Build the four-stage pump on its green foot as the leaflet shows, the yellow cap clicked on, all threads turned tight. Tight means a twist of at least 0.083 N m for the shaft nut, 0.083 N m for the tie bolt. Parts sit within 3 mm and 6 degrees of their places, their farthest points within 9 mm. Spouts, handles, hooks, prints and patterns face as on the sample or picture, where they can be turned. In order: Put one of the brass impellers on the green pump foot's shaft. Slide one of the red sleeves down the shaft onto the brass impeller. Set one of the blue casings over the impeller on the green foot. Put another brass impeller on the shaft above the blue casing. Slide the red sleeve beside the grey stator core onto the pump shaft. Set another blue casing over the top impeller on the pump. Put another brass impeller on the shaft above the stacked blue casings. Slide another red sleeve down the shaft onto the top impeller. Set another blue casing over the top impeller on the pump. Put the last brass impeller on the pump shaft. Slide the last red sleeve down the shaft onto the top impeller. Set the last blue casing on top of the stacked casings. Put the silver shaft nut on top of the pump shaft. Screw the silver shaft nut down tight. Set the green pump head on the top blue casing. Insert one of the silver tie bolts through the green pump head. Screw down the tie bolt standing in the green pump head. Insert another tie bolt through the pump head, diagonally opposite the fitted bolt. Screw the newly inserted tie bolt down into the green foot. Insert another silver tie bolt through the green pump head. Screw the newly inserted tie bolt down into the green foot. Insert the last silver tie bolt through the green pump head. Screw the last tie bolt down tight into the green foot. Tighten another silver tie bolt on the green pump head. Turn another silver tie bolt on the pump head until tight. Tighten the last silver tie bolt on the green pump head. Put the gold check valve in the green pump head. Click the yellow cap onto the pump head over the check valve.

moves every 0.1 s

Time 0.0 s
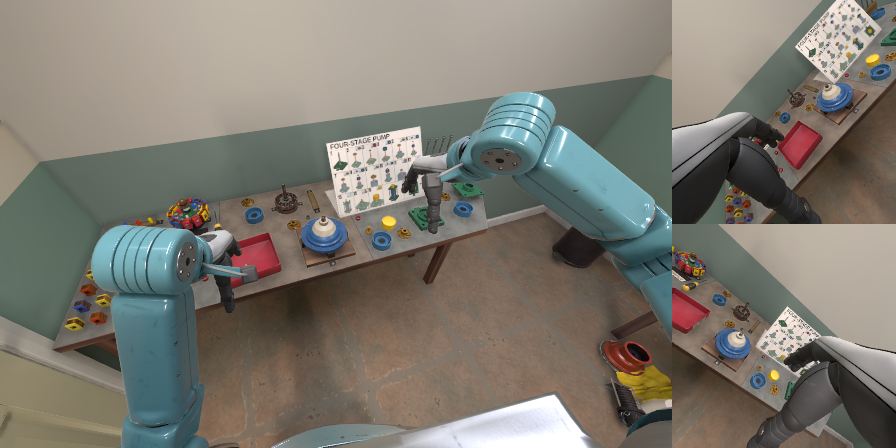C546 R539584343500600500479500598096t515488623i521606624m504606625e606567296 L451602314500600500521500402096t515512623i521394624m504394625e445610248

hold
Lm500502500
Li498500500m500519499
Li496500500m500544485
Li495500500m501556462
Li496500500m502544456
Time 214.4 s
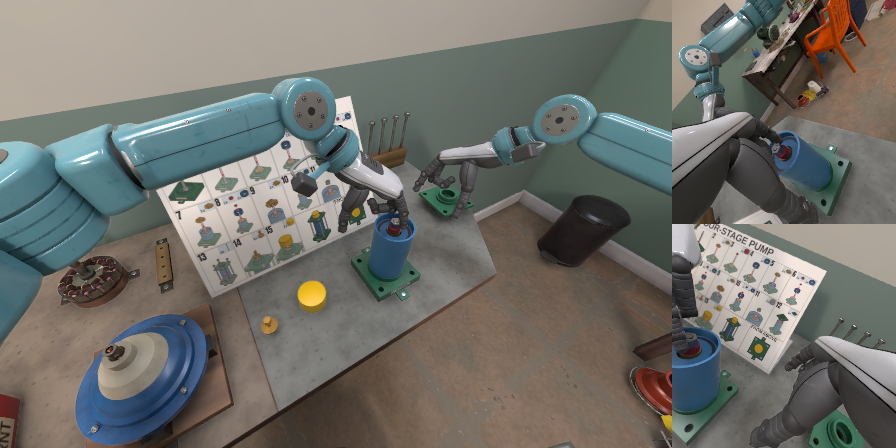C546 R551586352473594479440500580059t516496625i515598626m506544574e620547284 L515580327500600500400500491062t515505624i516398624m506457574e431538289

hold
Li499506502
hold
hold
L496501499i498506501
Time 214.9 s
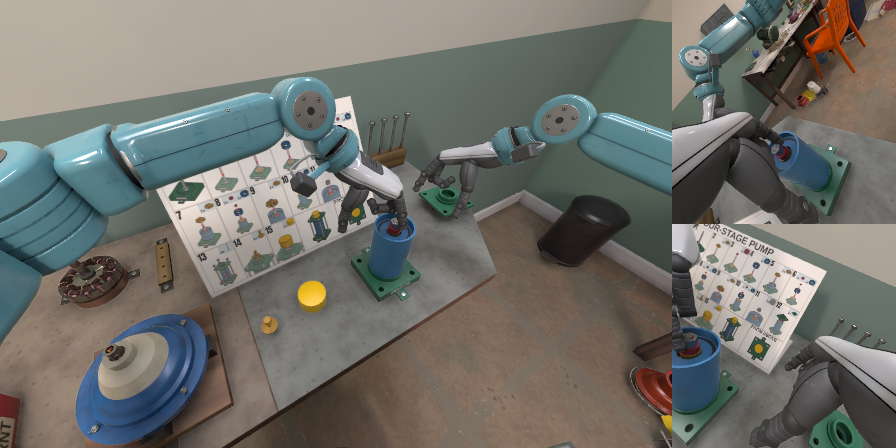C546 R551586352473594479440500580059t516496625i515598626m506544574e620547284 L515580327500600500400500492061t515505624i517400626m506457574e431538289

L493501498
L491501499i498506501e492496499
L490500502
L491500505i497502500
L493500507
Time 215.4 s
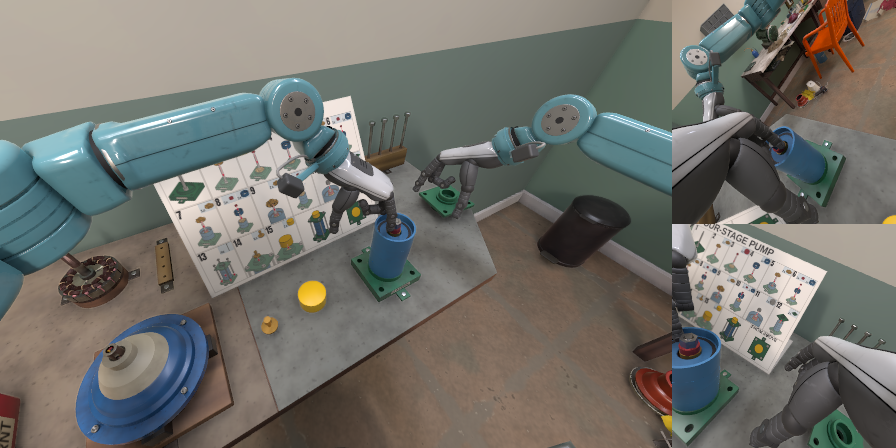C546 R551586352473594479440500580059t516496625i515598626m506544574e620547284 L511580326500600500400500492058t515505624i515406627m506457574e427537288

L496500509i498498499
L499500509i501497499
L502500508i502496499
L505500507
L507500505
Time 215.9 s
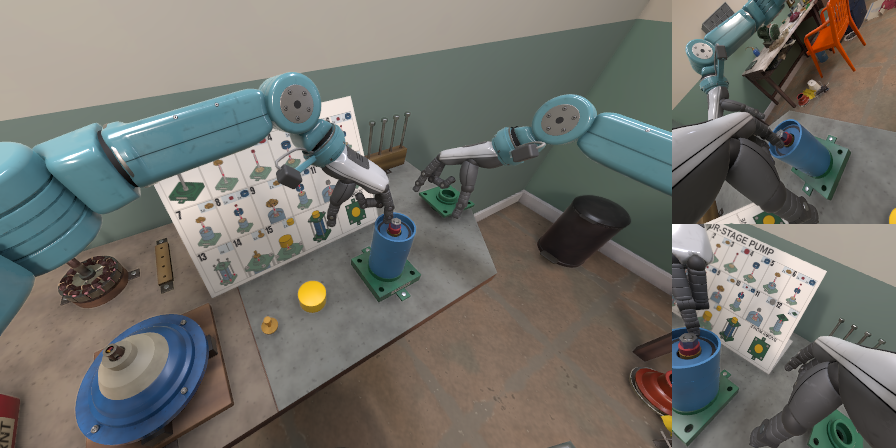C546 R551586352473594479440500580059t516496625i515598626m506544574e620547284 L510580331500600500400500491059t515505624i515405626m506457574e430538289

L509500503i500496499
L510500500i500495499
L510499497
L508499494i501495499
L506500492
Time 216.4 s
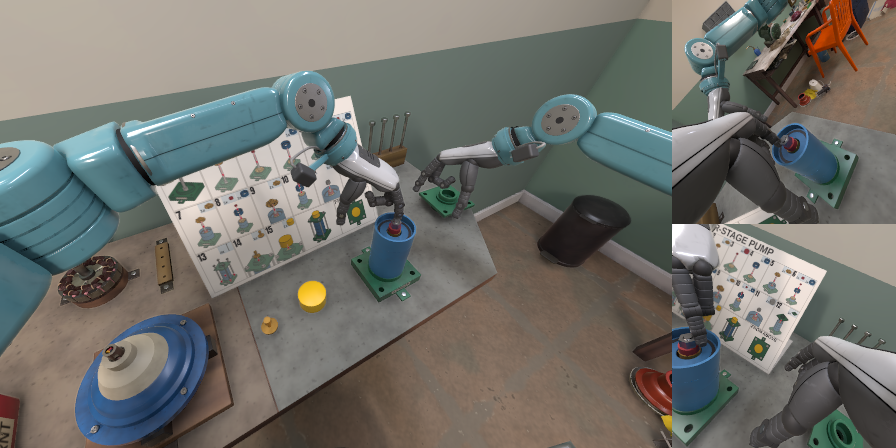C546 R551586352473594479440500580059t516496625i515598626m506544574e620546284 L514580331500600500400500491061t515505624i514400625m506457574e433538289

L503500491
L500500491i502501501
L497500492i502502501
L496500492i502504502
L497500492i501505502
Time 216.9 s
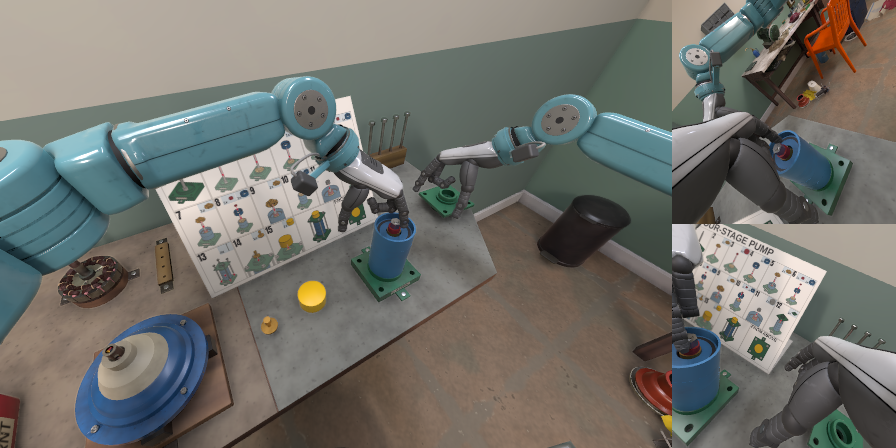C546 R551586352473594479440500580059t516496625i515598626m506544574e620547284 L514580327500600500400500491063t515505624i516397624m506457574e430538289

L500500493i500506502
L501500495i499506501
Li499502500
Li499499499
hold
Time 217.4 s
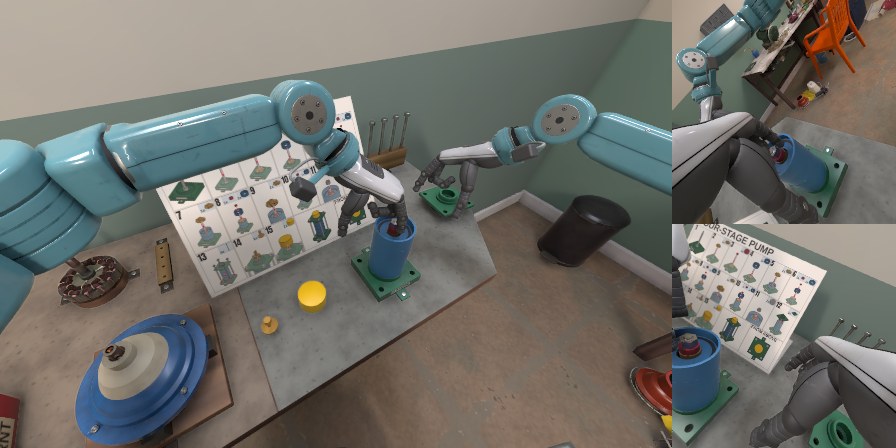C546 R551586352473594479440500580059t516496625i515598626m506544574e620547284 L514580324500600500400500491060t515505624i516403626m506457574e429538289

hold
L501491499
L504483497500498500500t500496500i500503500e501486499
L512484489500493500500t500491500i500509500
L519491482500488500500t500487500i500512500
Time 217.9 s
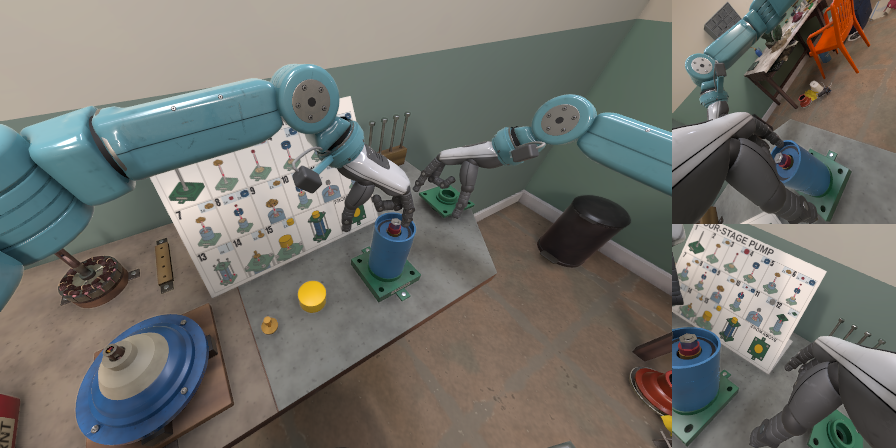C546 R551586352473594479440500580059t516496625i515598626m506544574e620547284 L517575323500600500401500487055t515501624i515405625m506457574e430533288

L524497479500485500500t500488500i500512500
L524501481500483500500t500488500i500512500
L519503491500483500500t500488500i500512500
L512503503500483500500t500489500i500512500
L505502514500484500500t500491500i500512500
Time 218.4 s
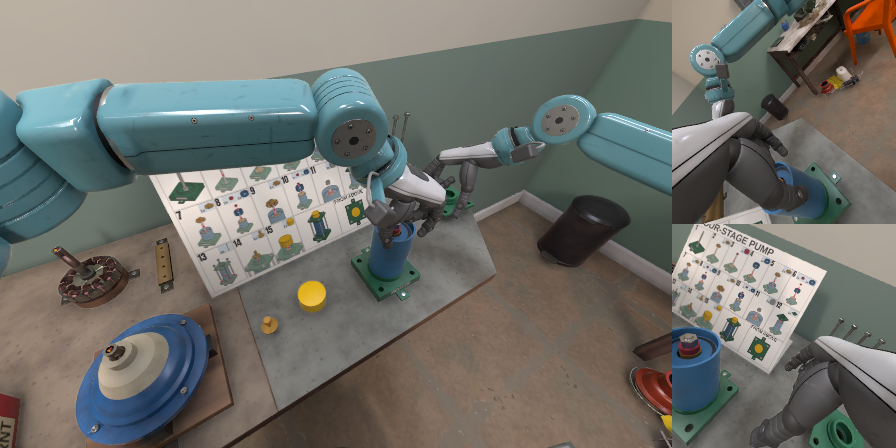C546 R551586352473594479440500580059t516496625i515598626m506544574e620547284 L527576317499600500409499459028t515483624i515424625m506457574e435526288

L501502521500485499500t500492500i500505500
L498502523500487499500t500501500i500502500e506506502
L496502523500489500500t500498499i500505499e505508502
L496501520500491500500t500499500i500502500
L497501515501493500500t500498500i500502500
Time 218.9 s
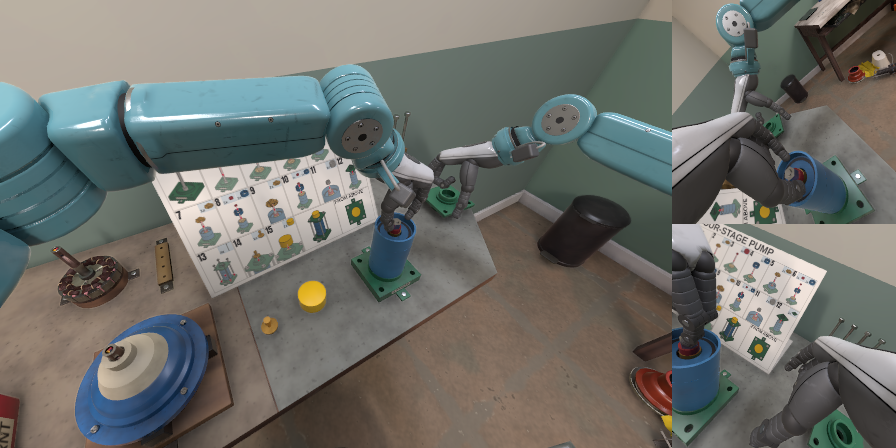C546 R551586352473594479440500580059t516496625i515598626m506544574e620546284 L526576328500600499420500439018t515478624i515433625m507457574e438527288

L498501509t501492499i501506499m500500498
Lt500497500i499500500m500500501
Lt500495499i500505499m499500500
Lt499501501i499497501m500500501
hold
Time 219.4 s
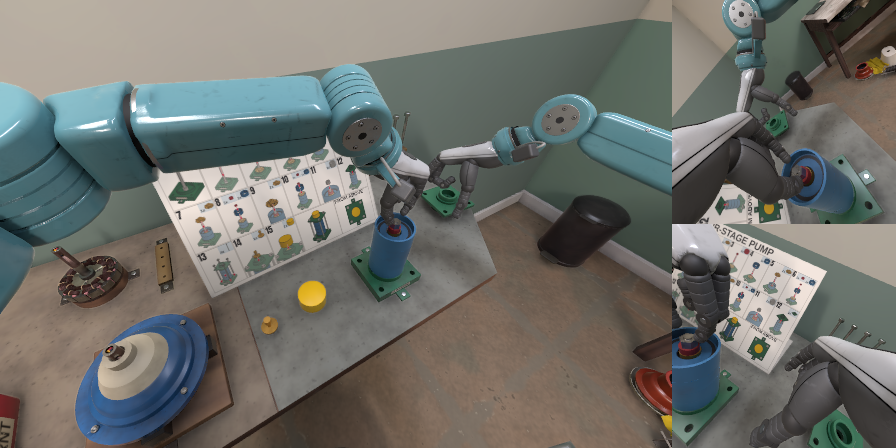C546 R551586352473594479440500580059t516496625i515598626m506544574e620546284 L525577330500600501422500437012t515473624i515434625m506457574e439527289

L500502500
L500505500i500499500
L500508500499499500500
L500509500
L500507500500500500500t500493500i500506500
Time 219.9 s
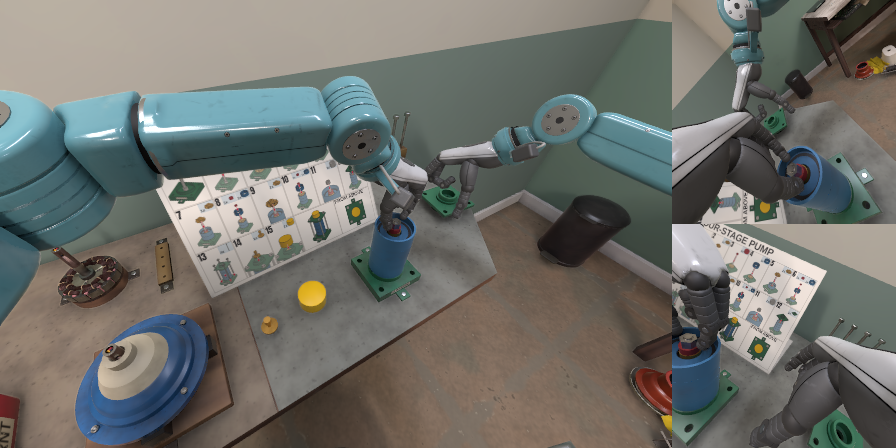C546 R551586352473594479440500580059t516496625i515598626m506544574e620546284 L526580330500600500423499436014t515474625i515433626m507457574e439529289

L499504500
L499502500i500506500e498507501
L500502500t500494500i501506500e499510501
Lt500495500i501506500e500508501
Lt500494498i501506498
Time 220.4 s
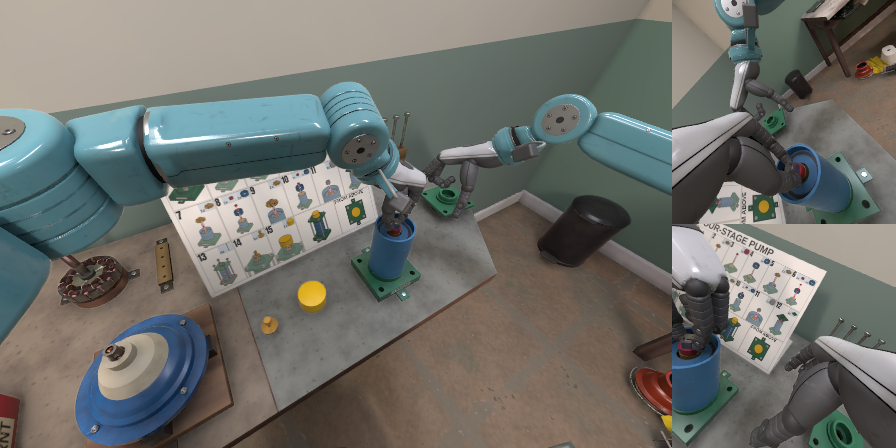C546 R551586352473594479440500580059t516496625i515598626m506544574e620546284 L525581330500600500423500437004t515467625i516439626m507457574e439532289

Lt502482493i503517493m500500498
Lt503471487i505528486m500500497
Lt504468485i506530485
L500500499500501500500i506530485m500500497
L500500500500507500500m500500497
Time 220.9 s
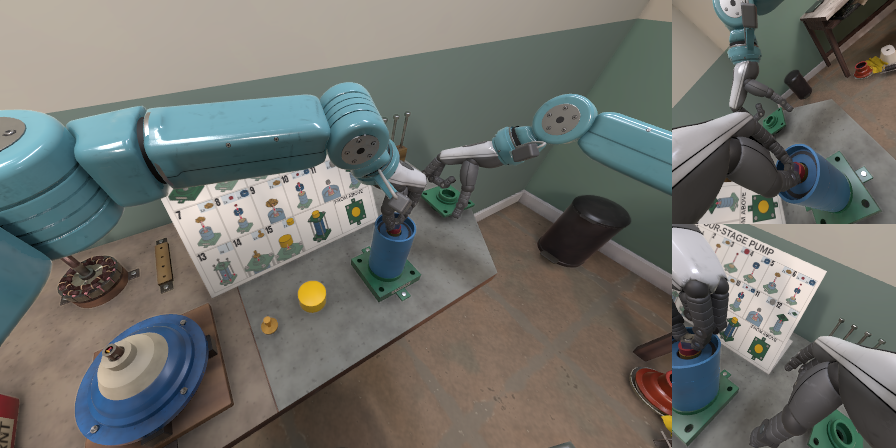C546 R551586352473594479440500580059t516496625i515598626m506544574e620546284 L525581330499600500422500438002t515465624i516441625m507456570e438532289

L500500500500514500500i506530485m500500497
L500500500500517500500m500500497
L500500500500518500500
L500500500500518500500m500500497
L500500500500518500500
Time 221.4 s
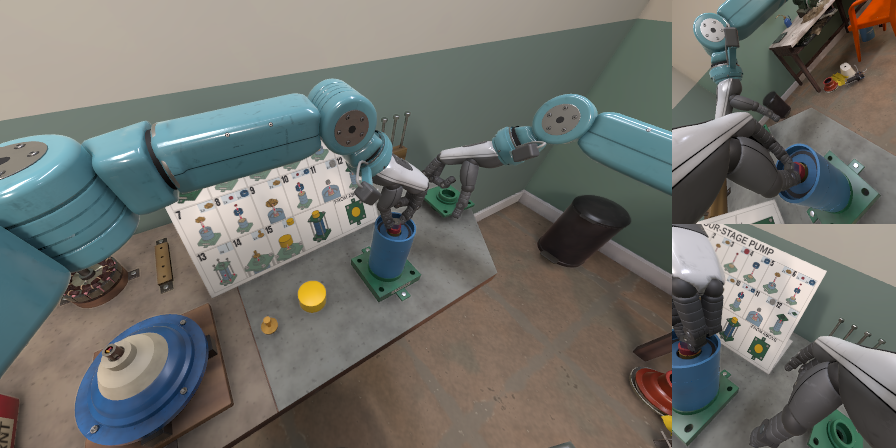C546 R551586352473594479440500580059t516496625i515598626m506544574e620546284 L525581330500600500406500465002t515465624i516441625m507456566e439537290

L500500500500518500500m500500497
L500500499500518500500e509502500
L500500499500518500500e511497500
L500500499500518500500m500499498
L500500499500518500500e515499500
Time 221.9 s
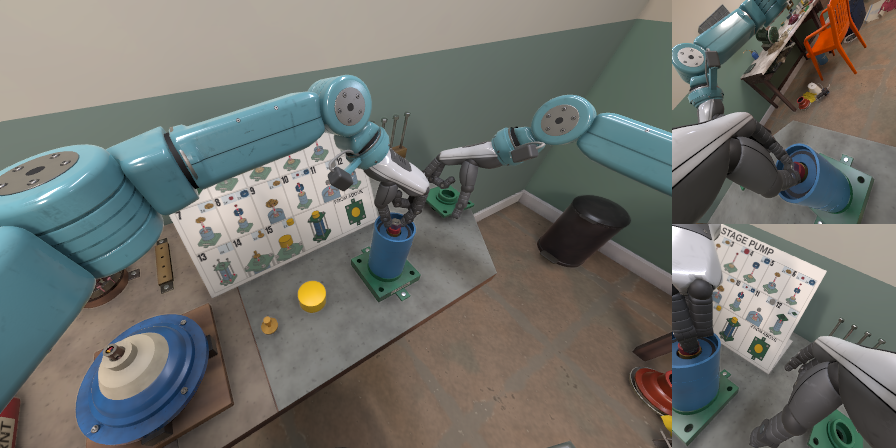C546 R551586352473594479440500580059t516496625i515598626m506544574e620547284 L525581330500600500400500497002t515465624i516441625m507456563e444539290

L500500499500517500500
L500500499500511500500e511496500
hold
L500499499500501501500
hold
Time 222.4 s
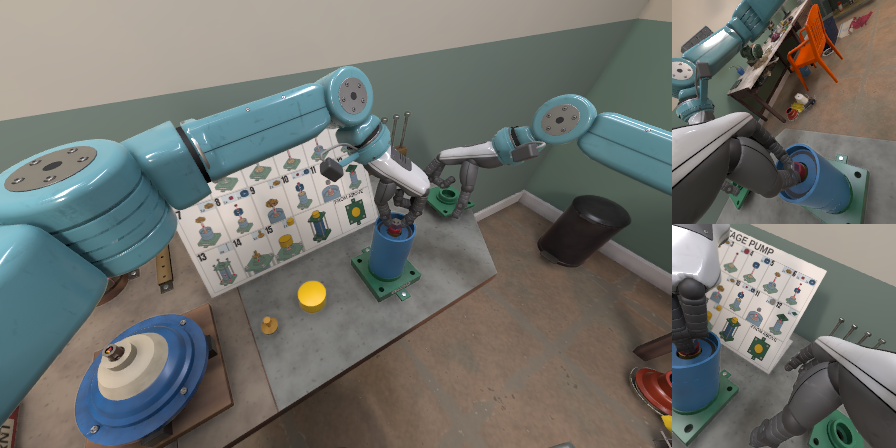C546 R551586352473594479440500580059t516496625i515598626m506544574e620546284 L525581330500600500401500510002t515465624i516441625m507455563e448538289

hold
Lt502484494i503516494
Lt500499500i500501500
Lt500501500i500499500
Lt500501500i500498500
Lt501501499i500498499
Lt501502500i500498500
Lt500507500i499493500m500501504
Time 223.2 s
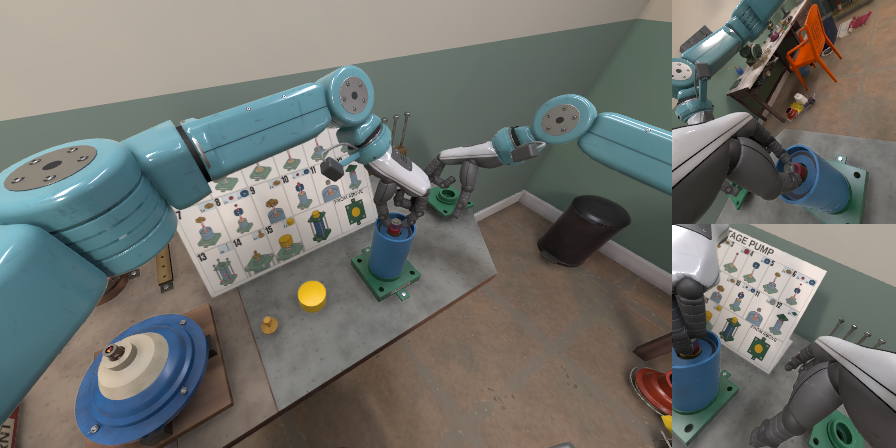C546 R551586352473594479440500580059t516496625i515598626m506544574e620546284 L525581330500600500401500510007t515469624i516437625m507455563e448538289

Lt500507500i500495500
Lt500505500m499501508
Li500499500
Lm500500503
L500498501m500500502
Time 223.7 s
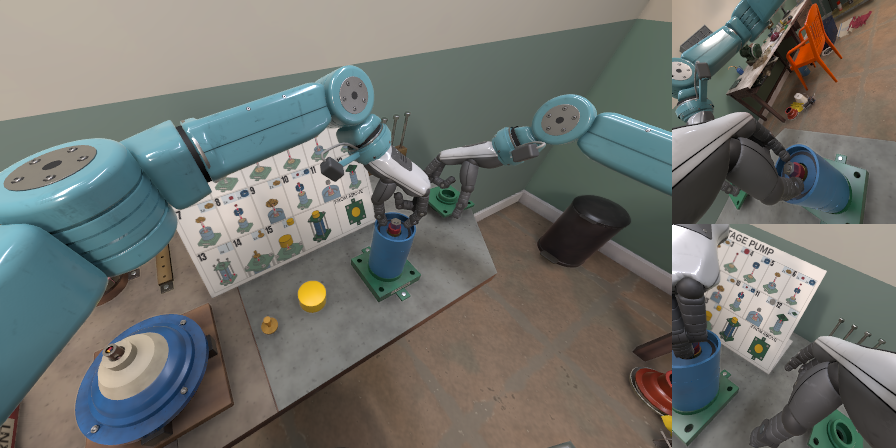C546 R551586352473594479440500580059t516496625i515598626m506544574e620547284 L525581330500600500401500510016t515475624i515432625m506457570e448538289

L500498501500494500500t500499500m500500502
L500498500500484500500
L499500500500473500500m500500502
L500499500501463500500m500500502
L500500500500457500500
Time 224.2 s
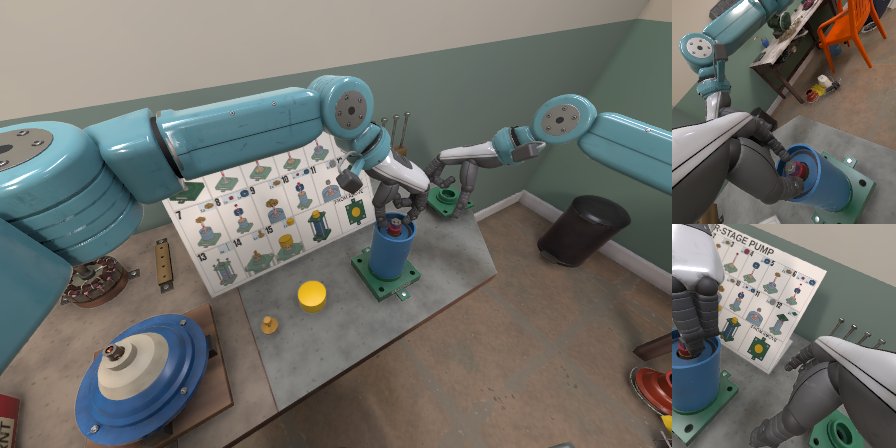C546 R551586352473594479440500580059t516496625i515598626m506544574e620546284 L525580330499600500403499474015t515474624i515432625m506457573e441533289

L500500499500456499500e494480498
L500500499500458499500e499495499
L501499500500464499500e506507501
L501500501500473499500t500497500i500504500e509511502
L501501501500486500500t500495500i500505500
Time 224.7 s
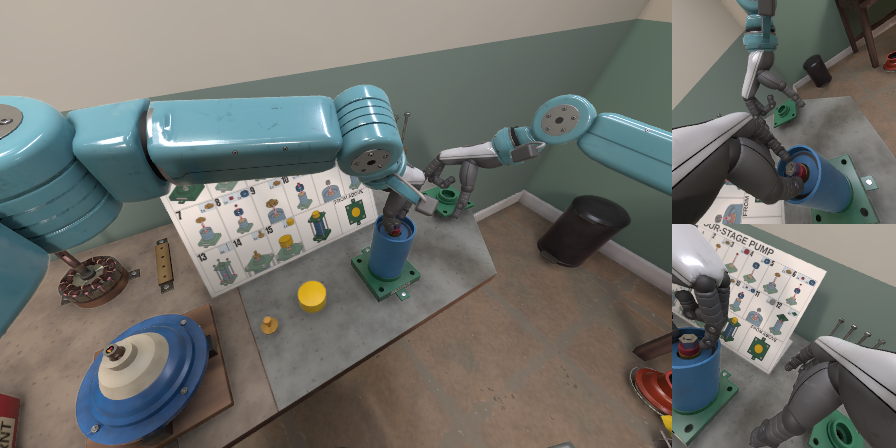C546 R551586352473594479440500580059t516496625i515598626m506544574e620547284 L525580330500600500440500420014t515474624i515432626m506457574e440530289

L500502500500495500500i500505500
Lt500496500i500506500
L499501500t499496500i500506500
Lt500496500i501506500
L500501500t500496500i500501500
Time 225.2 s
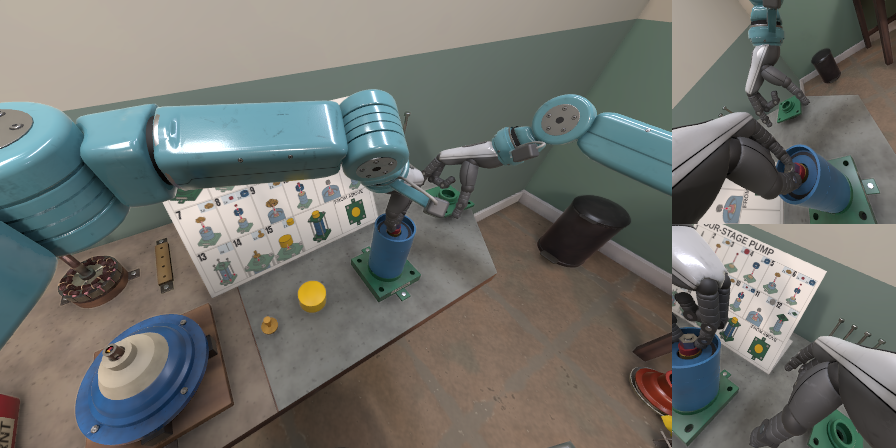C546 R551586352473594479440500580059t516496625i515598626m506544574e620547284 L525581330500600500444500417005t515468625i516439626m506457574e441531289

Lt501492498i502510497
Lt502481493i504521491m500500497
Lt503471486i506531484
Lt503471486i505531484m500500497
L500500500500503500500t503470486i504531484m500500497
L500500500500509500500t504470487m500500497
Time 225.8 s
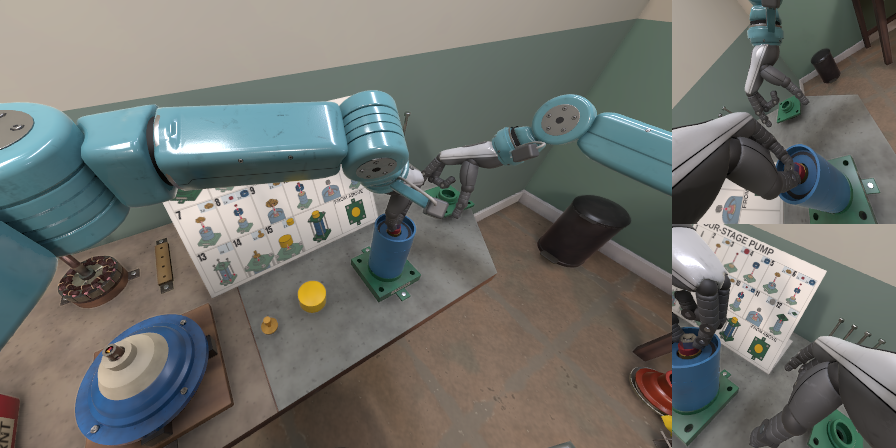C546 R551586352473594479440500580059t516496625i515598626m506544574e620546284 L525581330500600500443500418002t515466624i516441625m506457570e441531289

L500500500500515500500m500500497
L500500500500518500500m500500497
L500500500500518500500
L500500499500518500500m500500497
L500500499499518500500
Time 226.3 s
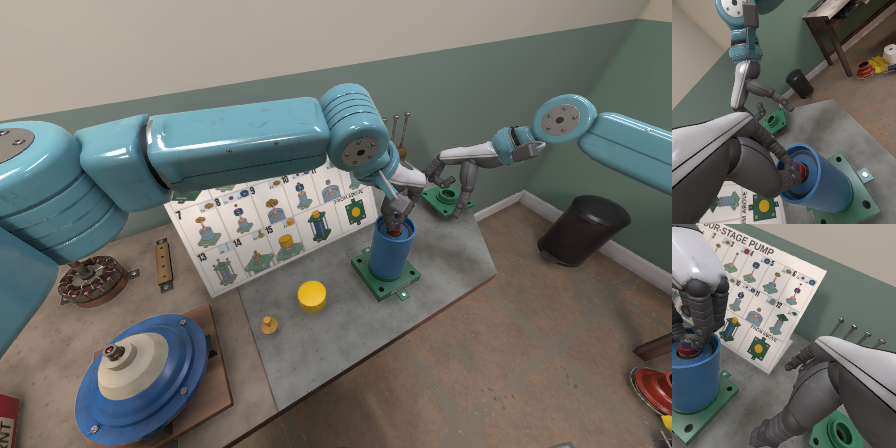C546 R551586352473594479440500580059t516496625i515598626m506544574e620546284 L525581330500600501421500439002t517466624i516441625m506457566e438534289

L500500499499519500500
L500500499500519500500m500499498
L500500499500519500500e503505500
L500500499500519500500e505500500
L500500499500518500500
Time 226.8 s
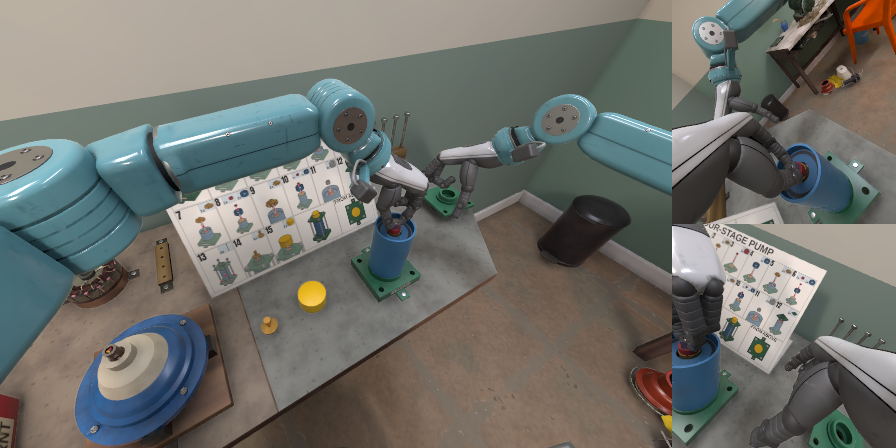C546 R551586352473594479440500580059t516496625i515598626m506544574e620546284 L525581330500600500405500468002t519466624i516441625m507456563e439538290

L500500498500518500500e508502500
L500500498500519501500t498471486m500499499e512499500
L500500498500517501500
L500500498500510500500e507498500
hold
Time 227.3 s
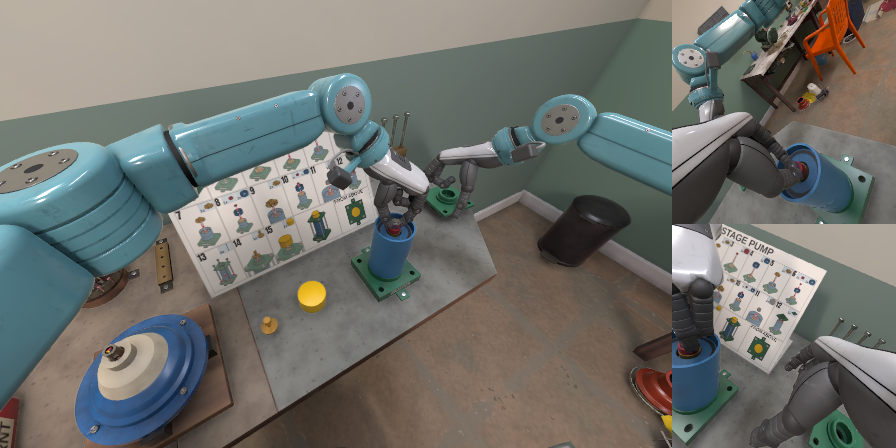C546 R551586352473594479440500580059t516496625i515598626m506544574e620546284 L525581330501600500400501495002t519465624i516441625m507455563e444538289

hold
hold
L500500500500500500500t497471487i506532484
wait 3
Lt497478491i505525489
Lt499492498i502509498
Lt500501500i500499500
Lt500501500i500499500
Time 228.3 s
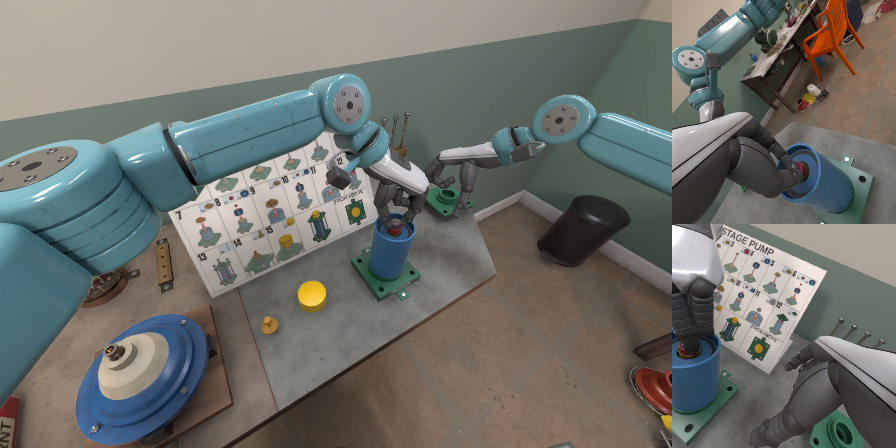C546 R551586352473594479440500580059t516496625i515598626m506544574e620547284 L525581330501600501400501495004t520467624i516440626m507455562e444538290

Lt500502499i500498499
Lt500502500i500498500
Lt499505500i500495500m500500502
Lt497506501i499493500m500503504
Li500495499m500503506
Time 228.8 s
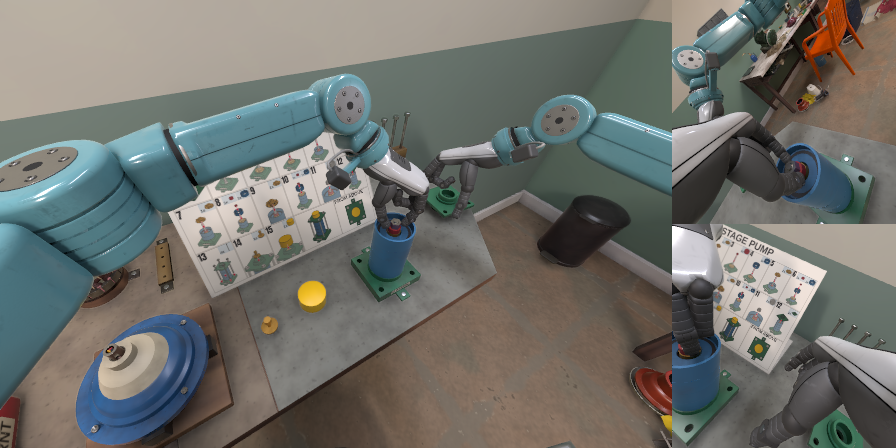C546 R551586352473594479440500580059t516496625i515598626m506544574e620547284 L525581330501600501400501496012t519472624i515434626m507455564e444538290

Lt497503500m500501505
Lt498501500m500500504
L500498499t498500500
L500497499499498501500m500500502
L500498499499487501500m500500502
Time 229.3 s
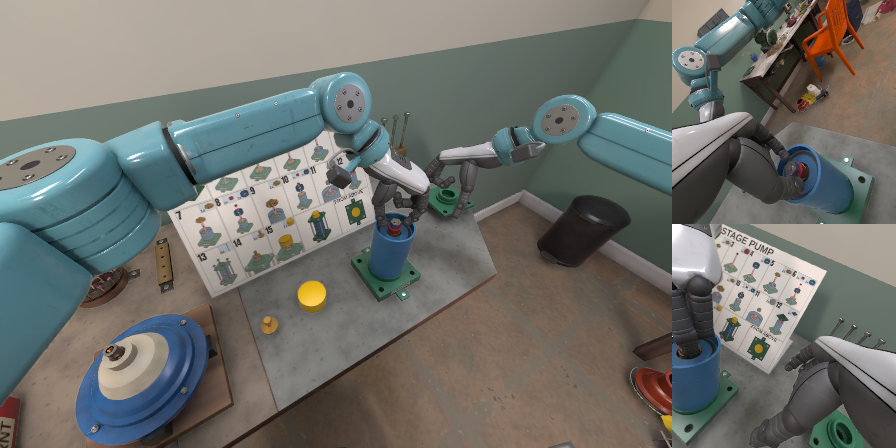C546 R551586352473594479440500580059t516496625i515598626m506544574e620547284 L525580330500600500400500495015t515474625i516432625m507457570e444537290

L500500500500474501500m500500502
L499500500501464500500m500500502
L500500499500460500500m500500502e490476497
L500500499500457499500m500500502e499488499
L501500500500453499500e507501500
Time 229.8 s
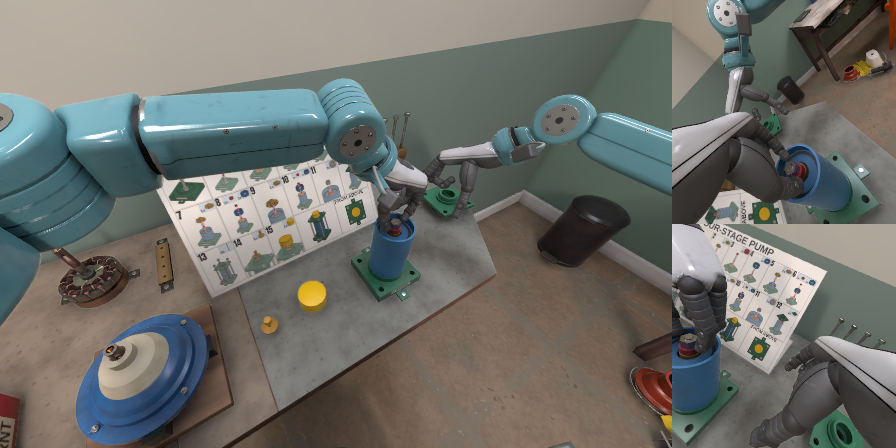C546 R551586352473594479440500580059t516496625i515598626m506544574e620547284 L525580330499600500422499438015t515474625i516432625m507457573e439529289

L501499501500452499500m500499501
L501499501500456500500
L500499500500464500500t500497500e523496498
L500501500500479500500t500494500i500503501
hold
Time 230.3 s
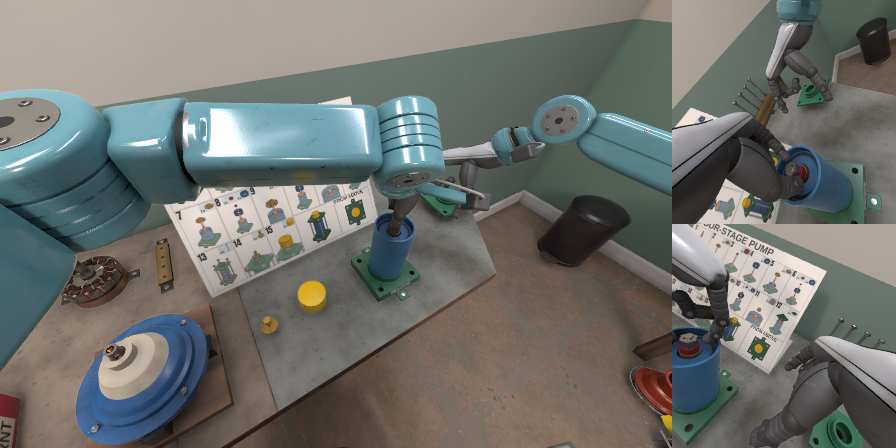C546 R551586352473594479440500580059t516496625i515598626m506544574e620547284 L525580330500600500478500402013t515472625i516432625m507456574e448528289

L500502500500499500500t500495500
Lt500495500i500506500
L500501500t500495500i500506500
Lt500500499i500507500
Li500507500
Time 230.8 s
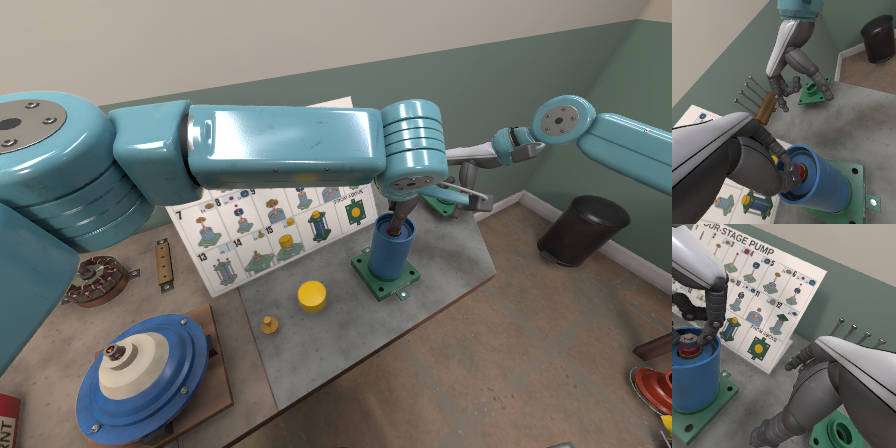C546 R551586352473594479440500580059t516496625i515598626m506544574e620547284 L525581330500600500479500402005t515467625i516438626m507456574e448529289

Lt500491497i501508497
Lt502478493i503518492m500500497
L500500500500504500500t503467487i505527486
L500500500500511500500t504466485i506530485m500500497
L500500500500516500500m500500497
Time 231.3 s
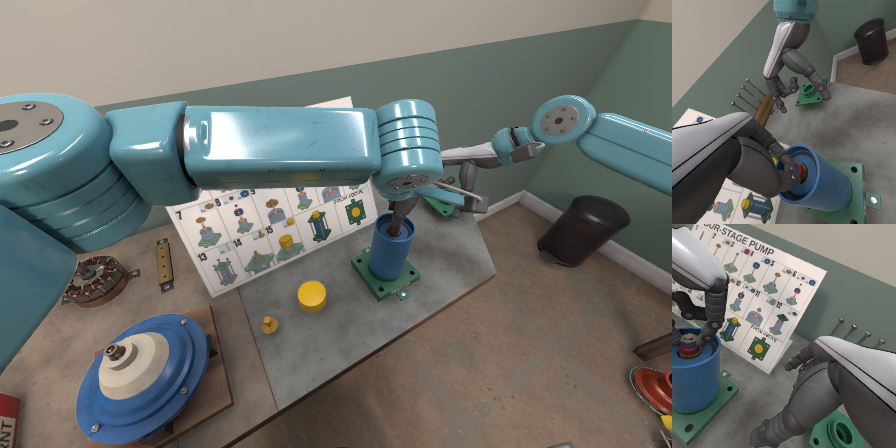C546 R551586352473594479440500580059t516496625i515598626m506544574e620547284 L525581330500600500475500403002t516466624i516441625m507456571e447529289

L500500500500519500500t503468485m500500497
L501500500500517500500m500500497
L501500500500511499500t500469486m500500497
L500500500500498500500
Lm500500497
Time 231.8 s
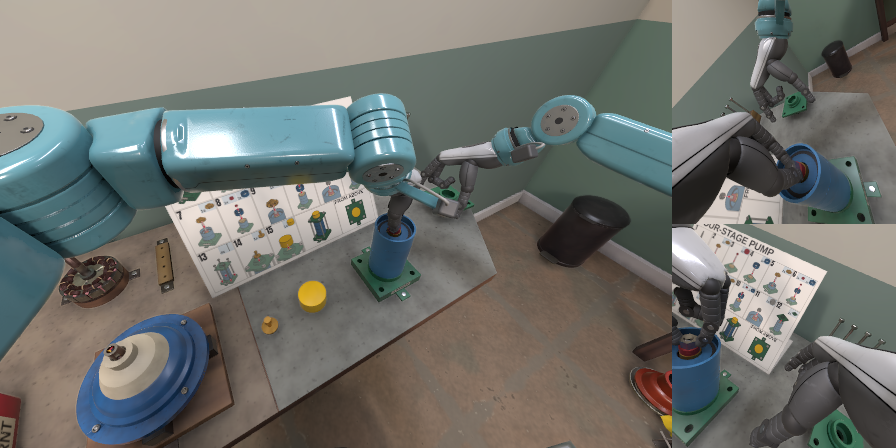C546 R551586352473594479440500580059t516496625i515598626m506544574e620547284 L525581330500600500454500411002t519465624i516440625m507456567e443531289

hold
Lt498469486m500500497
hold
L501500500500501500500
L501501500500507499500m500499499
L502501499500514499500
